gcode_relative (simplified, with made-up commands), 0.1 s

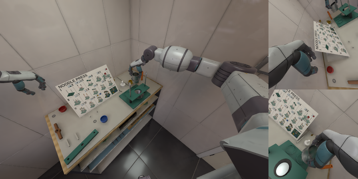R 767 -206 1041, 0 -2 -100, 74 67 -2, 56, tips 22 18 153, 34 95 155, 9 95 155. L 658 468 1133, 13 16 -98, -76 65 0, 31, tips 22 -32 153, 34 -83 154, 9 -84 155. Base. Head -15 46. Camera 121 -20 1539, 67 -18 -72, -26 -97 0

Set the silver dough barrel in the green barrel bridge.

T1 G91 G1 X-18.0 Y1.9 Z0.3 A0.2 B0.0 C3.9 S40.9
T2 G91 G1 X0.0 Y0.0 Z0.0 A0.0 B0.0 C0.0 S31.1
